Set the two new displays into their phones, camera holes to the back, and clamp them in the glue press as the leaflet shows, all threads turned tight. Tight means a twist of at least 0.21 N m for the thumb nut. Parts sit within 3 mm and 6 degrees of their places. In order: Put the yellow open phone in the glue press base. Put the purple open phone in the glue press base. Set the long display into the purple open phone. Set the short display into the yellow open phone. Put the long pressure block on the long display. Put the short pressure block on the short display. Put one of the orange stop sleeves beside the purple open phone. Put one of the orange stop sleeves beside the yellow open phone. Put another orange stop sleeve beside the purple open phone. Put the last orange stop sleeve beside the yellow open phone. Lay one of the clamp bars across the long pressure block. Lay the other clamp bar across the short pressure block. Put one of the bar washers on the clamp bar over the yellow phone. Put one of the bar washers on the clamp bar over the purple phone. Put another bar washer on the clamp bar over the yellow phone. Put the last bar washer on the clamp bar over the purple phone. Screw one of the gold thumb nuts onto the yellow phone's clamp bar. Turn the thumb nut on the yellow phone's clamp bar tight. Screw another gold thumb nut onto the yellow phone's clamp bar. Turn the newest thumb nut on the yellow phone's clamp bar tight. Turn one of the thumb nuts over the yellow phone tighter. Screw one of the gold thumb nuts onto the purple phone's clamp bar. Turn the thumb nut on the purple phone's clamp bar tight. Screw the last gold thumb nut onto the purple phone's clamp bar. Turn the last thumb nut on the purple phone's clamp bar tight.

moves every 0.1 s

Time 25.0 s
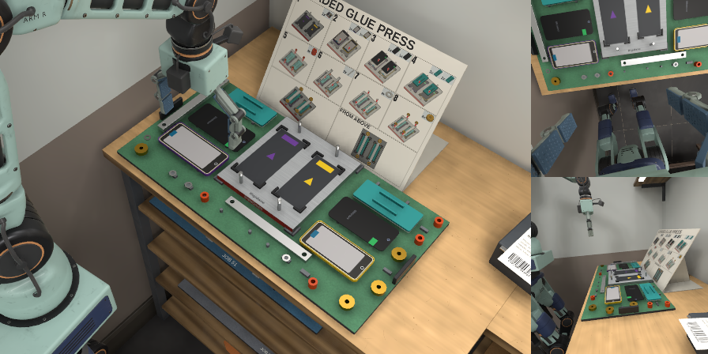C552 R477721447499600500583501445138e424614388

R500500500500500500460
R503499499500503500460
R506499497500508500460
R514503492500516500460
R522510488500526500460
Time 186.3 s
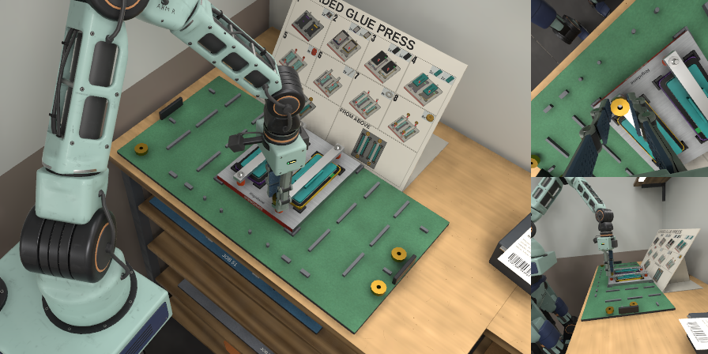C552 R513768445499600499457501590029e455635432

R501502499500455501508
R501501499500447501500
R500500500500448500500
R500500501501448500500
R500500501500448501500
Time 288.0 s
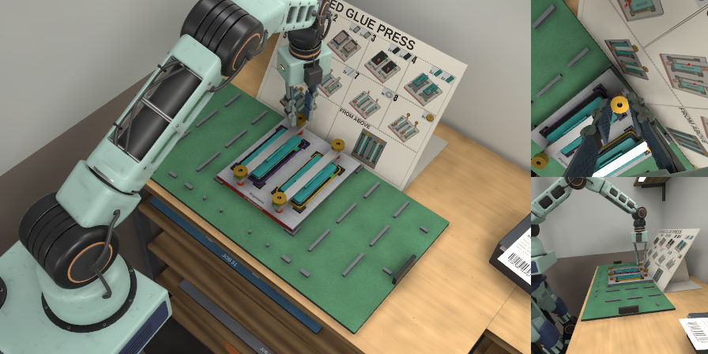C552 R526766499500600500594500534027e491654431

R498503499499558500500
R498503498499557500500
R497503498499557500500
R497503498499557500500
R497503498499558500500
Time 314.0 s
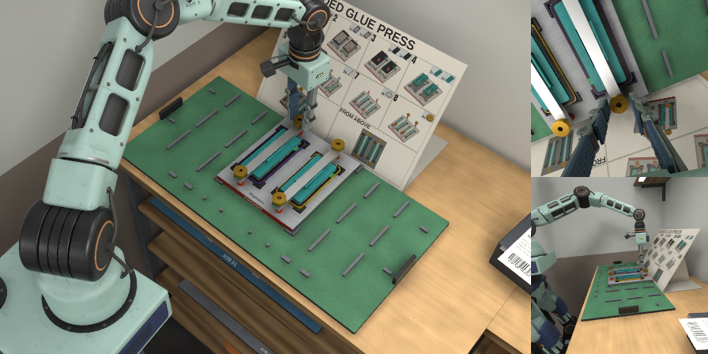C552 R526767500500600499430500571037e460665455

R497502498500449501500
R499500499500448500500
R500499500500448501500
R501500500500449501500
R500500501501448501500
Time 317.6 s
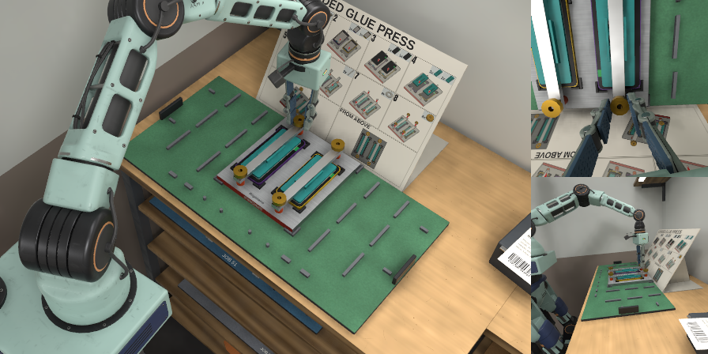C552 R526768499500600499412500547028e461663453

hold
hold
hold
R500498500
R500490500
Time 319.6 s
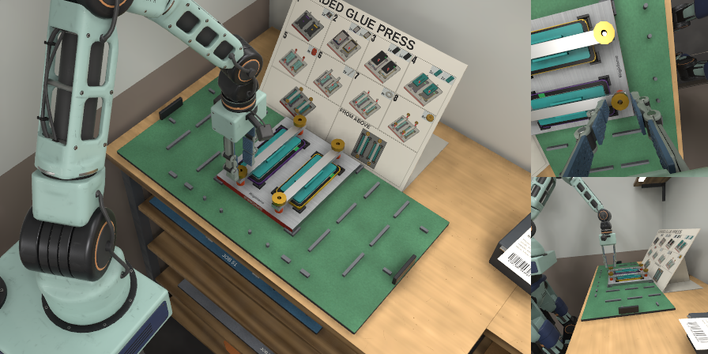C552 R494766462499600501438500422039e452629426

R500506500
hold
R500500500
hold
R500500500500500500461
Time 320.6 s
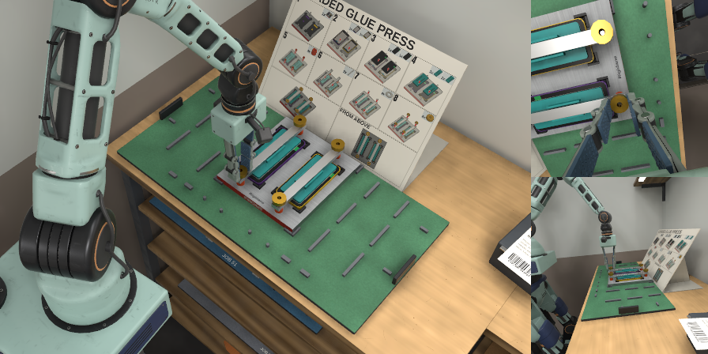C552 R494767462499600500437500423027e452630427

R500500501500508500500
hold
R501500501500502500500
hold
hold
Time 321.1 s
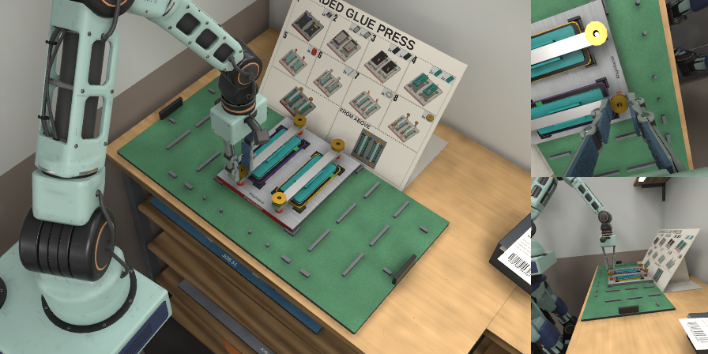C552 R494767462499600500432499427027e451630428

R500500501501507500500
R500500501501513500500
R500500501500516500500
R501500501500515499500
R501500501500509500500
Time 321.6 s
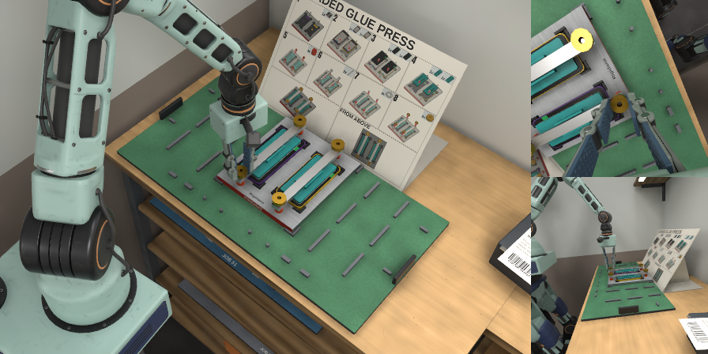C552 R494767463500600500418500443027e449630429

R501500500500504500500
hold
hold
R500500500500506500500
R500500500500510500500
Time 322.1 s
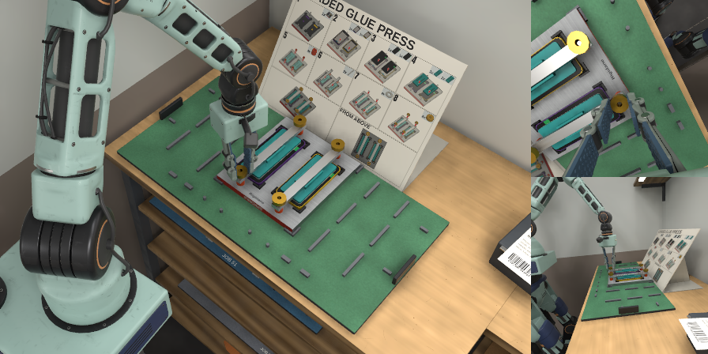C552 R494767463499600500414499449027e449631429

hold
R500500500500503500500
hold
hold
R500500500500501500510
R500500500500501500509
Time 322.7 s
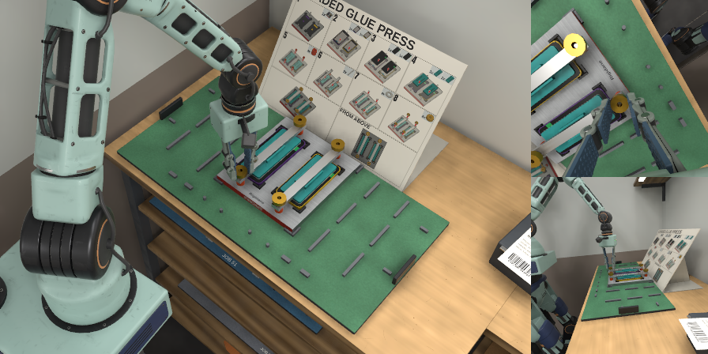C552 R494767463499600500412499452027e449631429

hold
R500500500
R500496500
R500489500
R499478498
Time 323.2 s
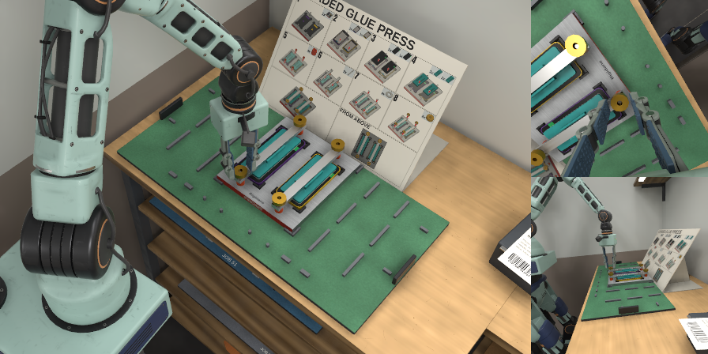C552 R494765463499600500412499452036e448630428

R496465493
R491456487
R487454479
R486461478
R489473483
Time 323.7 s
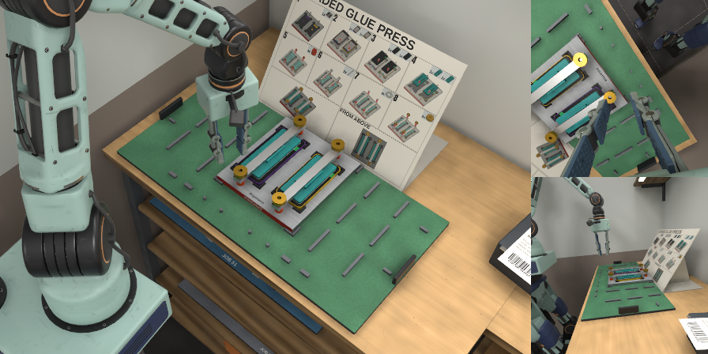C552 R490745456499600501412500452036e441618407

R494486491
R498495497
hold
R500500500
hold
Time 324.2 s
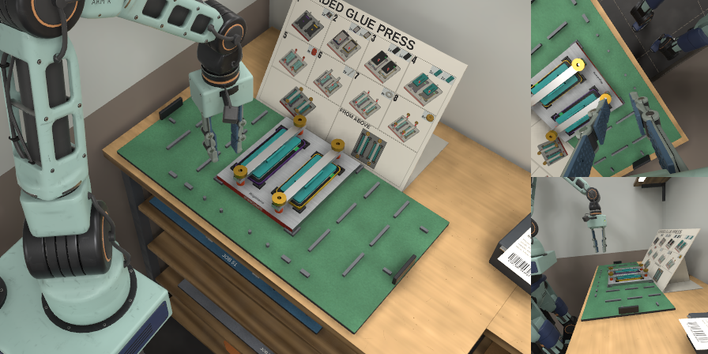C552 R487740452499600500412499452036e441616402

hold
hold
hold
hold
hold
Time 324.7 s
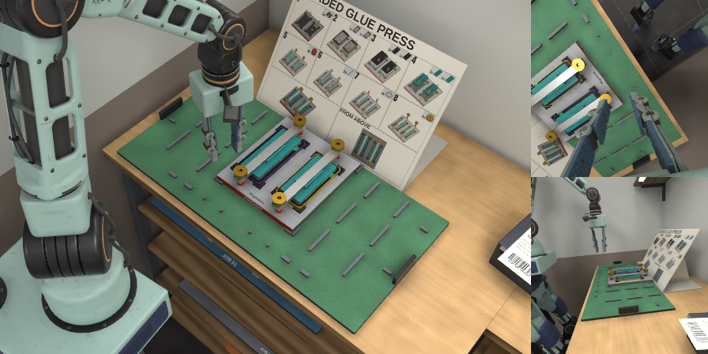C552 R487740452499600500412499452036e441616402

hold
hold
hold
hold
hold
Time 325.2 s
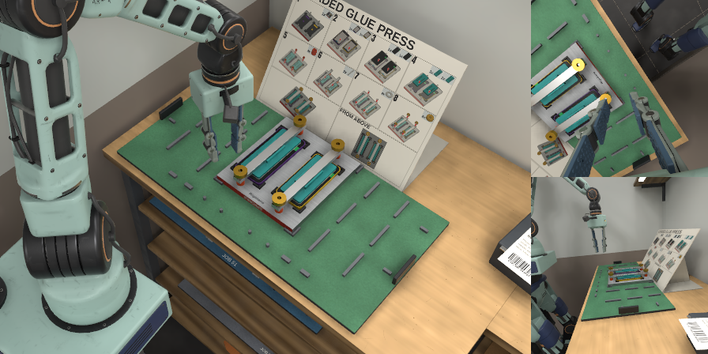C552 R487740452499600500412499452036e441616402

done
